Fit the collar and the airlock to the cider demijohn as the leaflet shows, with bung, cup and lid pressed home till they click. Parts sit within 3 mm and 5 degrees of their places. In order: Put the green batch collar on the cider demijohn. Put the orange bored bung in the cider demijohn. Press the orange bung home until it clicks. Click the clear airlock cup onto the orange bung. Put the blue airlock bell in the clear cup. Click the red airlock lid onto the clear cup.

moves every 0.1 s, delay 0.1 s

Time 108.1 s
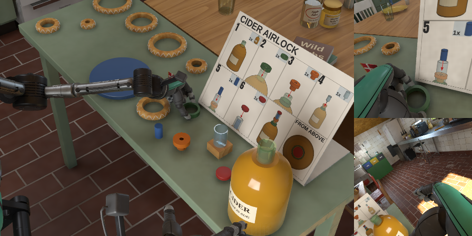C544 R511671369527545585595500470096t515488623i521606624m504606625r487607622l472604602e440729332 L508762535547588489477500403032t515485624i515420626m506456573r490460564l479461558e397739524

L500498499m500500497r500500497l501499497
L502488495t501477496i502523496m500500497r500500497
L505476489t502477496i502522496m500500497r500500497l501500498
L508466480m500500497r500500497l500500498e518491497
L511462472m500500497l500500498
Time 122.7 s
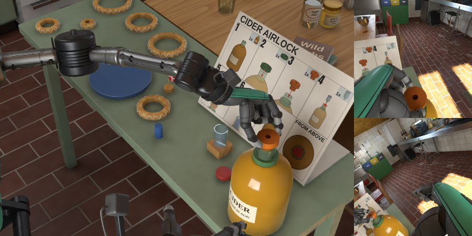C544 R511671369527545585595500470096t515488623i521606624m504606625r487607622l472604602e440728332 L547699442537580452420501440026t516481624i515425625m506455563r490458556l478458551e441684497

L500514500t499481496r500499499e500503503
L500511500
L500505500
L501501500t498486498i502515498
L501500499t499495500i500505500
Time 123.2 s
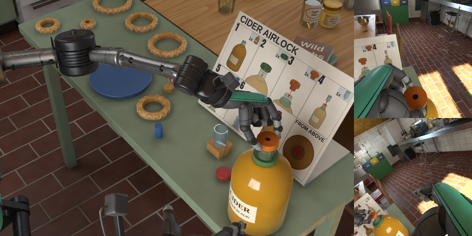C544 R511671369527545585595500470096t515488623i521606624m504606625r487607622l472604602e440729332 L547700443537580452420500440026t517482624i515425625m506455563r490457556l478458551e441684497

Lt501500500i500499500
Lt501500500i500498500
Lt500501500i500498500
Lt500502500i500498500
Lt500504500i500496500
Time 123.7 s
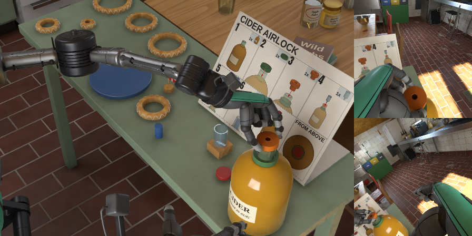C544 R511671369527545585595500470096t515488623i521606624m504606625r487607622l472604602e440729332 L547701442536580452420500440030t517483624i515422625m506455563r490457556l478458551e441684497

Li500498500m500500501r500500501
Lt499503500i500498500m500501505r500501502l500500503
Lt498502500m500502507r500502506l501502505
L499498500m500501507r500501504l500501503
L499489501m500500506l501502505
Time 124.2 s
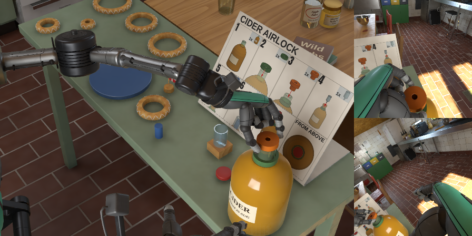C544 R511671369527545585595500470096t515488623i521606624m504606625r487607622l472604602e440729332 L547700442536580452420500440035t516488624i515419625m506457570r490459561l478460555e441684497

L498480499r500502503l501502503
L488481492m500500503r500502503l501501503
L478490486r500501503
L482500489m500500501
L492507494r500499502l500500501
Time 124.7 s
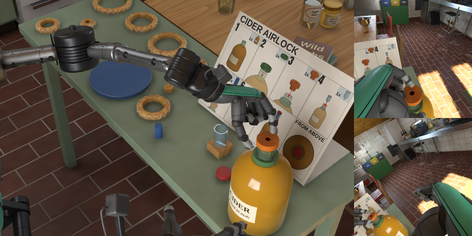C544 R511671369527545585595500470096t515488623i521606624m504606625r487607622l472604602e440729332 L541694438537580453420501440035t516488624i515419625m506457574r490461565l479461559e441682499

L498511499
L499512500
L499513500e499504503
L499516499e499504502
L501520499
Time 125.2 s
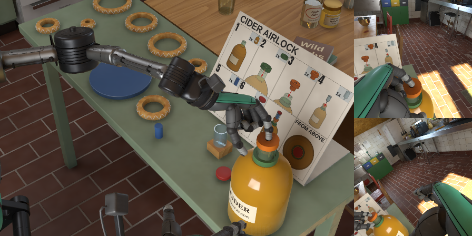C544 R510671369527545585595499470096t515488623i521606624m504606625r487607622l472604602e440728332 L540699438538579453420502440036t516488624i518416625m506457574r490460566l479461560e440684501

L502522500
L502519500i497503500
Li496504500
Li495504500
Li495505500
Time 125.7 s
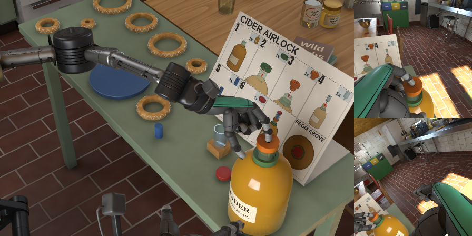C544 R510671369527545585595499470096t515488623i521606624m504606625r487607622l472604602e440729332 L540700438540579453421505439036t515488624i518416625m506457574r490460566l479461560e440686501

L504515500i494505500
L504506500i494506500
L502495502t499503500i494503500
L494484513i495502500
L485478527t500502500i497499500
L480487538t500501500i499497500e487499537
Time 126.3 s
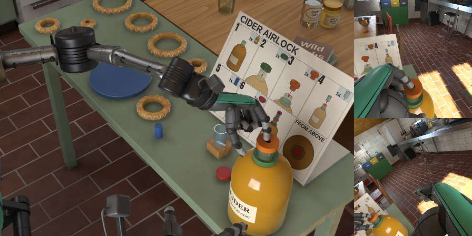C544 R512672369527545585595500470096t515488623i521606624m504606625r487607622l472604602e440728332 L539695441537580453420501440037t515490624i513420626m506457574r490460566l479461560e439684506

L480504543499500501500t500499500i501498500e483507541
L485520543499499501500i502498500e481515539
L489528540e480517534
L491533537500497500500
L491533536499496500500
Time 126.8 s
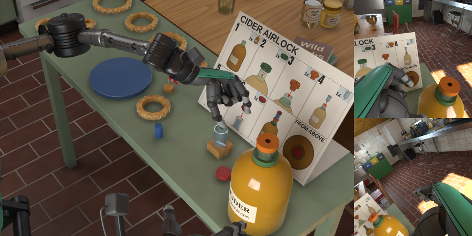C544 R511671369527545585595500470096t515488623i521606624m504606625r487607622l472604602e440728332 L530702463538580453421501438038t515490624i515417626m506457574r490460566l479461560e429691525

L490534537499494500500
L489531538499492499500
L488527540499493499500e475512523
L487525541499495499500e473509523
L488526541499497500500e472509521
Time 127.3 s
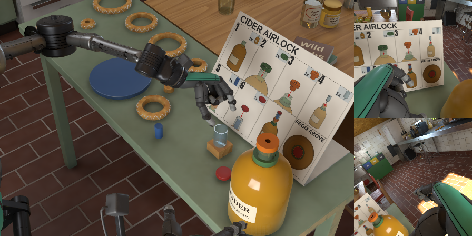C544 R511671369527545585595500470096t515488623i521606624m504606625r487607622l472604602e440729332 L525718484545578456430501429038t515490624i515416626m506457574r490460566l479461560e416699538

L489530539499498500500e474509517
L493535534
L496538527500499500500
L498533517
L500525507
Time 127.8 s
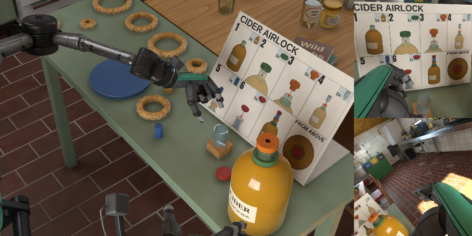C544 R511671369527545585595500470096t515488623i521606624m504606625r487607622l472604602e440729332 L521736502546578457432500427038t515490624i515416626m506457574r490460566l479461560e405705543

L501514502
hold
hold
hold
L506507493i500499500
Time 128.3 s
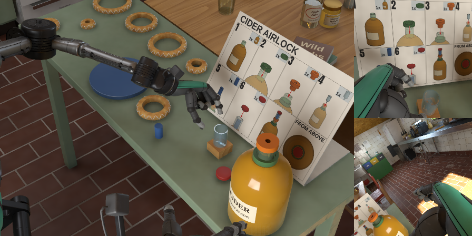C544 R511671369527545585595500470096t515488623i521606624m504606625r487607622l472604602e440728332 L522741503546578457432500427038t515490624i515416626m506457574r490460566l479461560e405706543

L512515486t500495500i500504500m500500499l500500499
L514519484t500498500i500501500m500499500l501500500
L511517488t500497500i500504500e513505489
L507516492500500500500t501494499i501506499m500500499l500500499
L504513496t500499500i500502500m500501500l500499500
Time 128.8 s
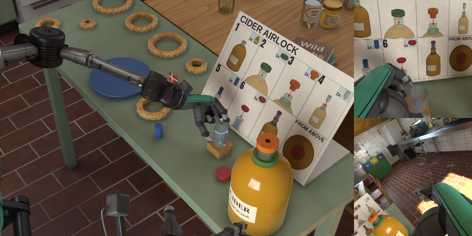C544 R511671369527545585595500470096t515488623i521606624m504606625r487607622l472604602e440728332 L527750497546578457432500427032t515485624i515421625m506456574r490460566l479461559e411710537

L501508498
L500503499m500500501l500500501
hold
hold
Lt500497500i500503500
Lt500491500i500509500
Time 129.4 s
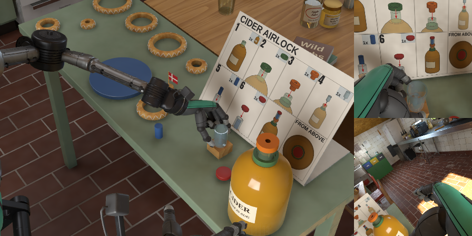C544 R511671369527545585595500470096t515488623i521606624m504606625r487607622l472604602e440728332 L528752496546578457432500427031t515485624i515421626m506457574r490460566l478461560e412711536

Lt500498500i500503500
Lt501486497i502514497m500500498r500500499l500500498
Lt500499500i500504500m500500499r500500501l501500500
Lt500501500i500501500m500500501r500500501
Lt501483496i502518495m500500499r500500499l500500499
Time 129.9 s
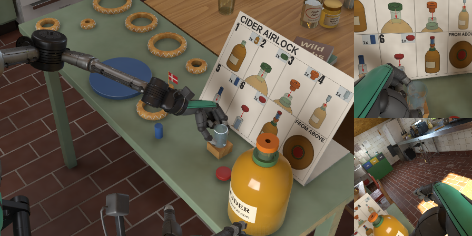C544 R511671369527545585595500470096t515488623i521606624m504606625r487607622l472604602e440728332 L528752496546578457432500427021t515479624i515429625m506457574r490460567l479461560e412711536

Lt504463487i505535486m500500497r500500497l500500497
L500498500t506452477i508544476
L500489500t506454478m500500497r500500497l501499497
L500477499t506453477i507545476m500500497r500500497
L501467497i509546475m500500497r500500497l501499498
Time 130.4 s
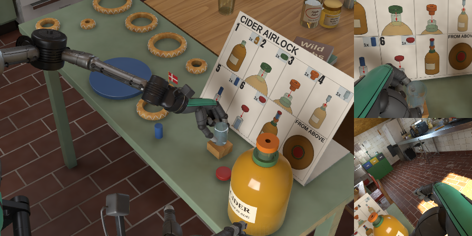C544 R511671369527545585595500470096t515488623i521606624m504606625r487607622l472604602e440729332 L528746496546578457432500427016t515474623i515429625m506457569r490460562l479460555e412709537

L501461494t506456478m500500497r500500497l500500498
L502457487t506458479i509549474m500500497l500500498e510482499
L505454480500501500500m500500497r500499497l500500498e515480495
L507456473500502500500e519482489
L509458469500503500500m500499498r500499498l500499498
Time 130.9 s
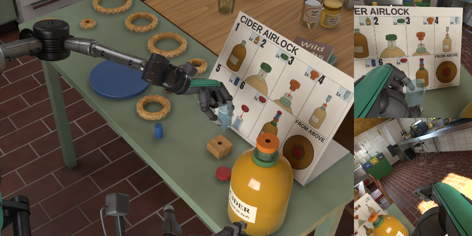C544 R511671369527545585595500470096t515488623i521606624m504606625r487607622l472604602e440729332 L530723486545578456430500428016t515473623i514428625m506456565r490459558l479460552e418701535

L511461467500506500500
L511462466500509500500m500499498r499499499
L509459469500508500500
L507456472500506500500e517477482
L507455472500504500500r500499499l500499500e516475480
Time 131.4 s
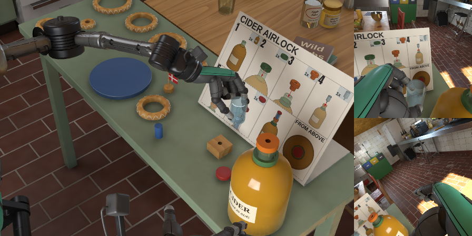C544 R511671369527545585595500470096t515488623i521606624m504606625r487607622l472604602e440728332 L534703470539578451422500437016t515473623i514428625m506455562r490458557l478459551e429691525

L507457470500503500500e517476476
L510463466500502500500e518478470
L513470464e517479466
L514483468
L512494476
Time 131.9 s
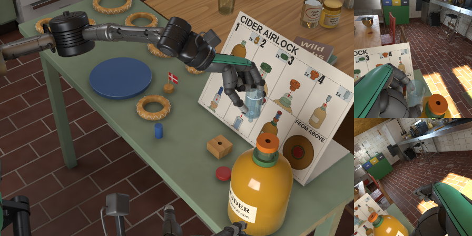C544 R511671369527545585595500470096t515488623i521606624m504606625r487607622l472604602e440728332 L541686451537578450420499440016t515473623i514428625m506455562r490458556l478458551e437680509

L507499488500500499500
L502500497
hold
hold
L503500494500500499500
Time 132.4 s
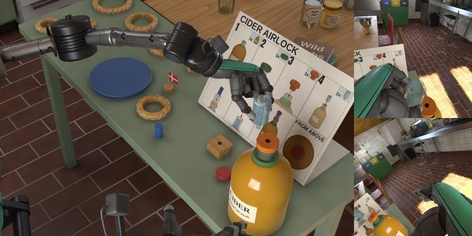C544 R511671369527545585595500470096t515488623i521606624m504606625r487607622l472604602e440729332 L542686450538578450420500440016t515473623i514428625m506455562r490458556l478458551e439680506

L507500489
L509501485500500499500
L509502485
L506503489
L503502494
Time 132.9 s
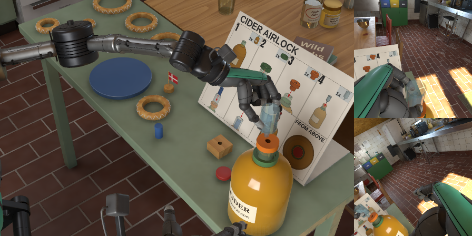C544 R511671369527545585595500470096t515488623i521606624m504606625r487607622l472604602e440729332 L546687443538577450420500440016t515473623i514428625m506455562r490458556l478458551e441679498

L501503498
L500504500
L500507500
L500508500
L500505500
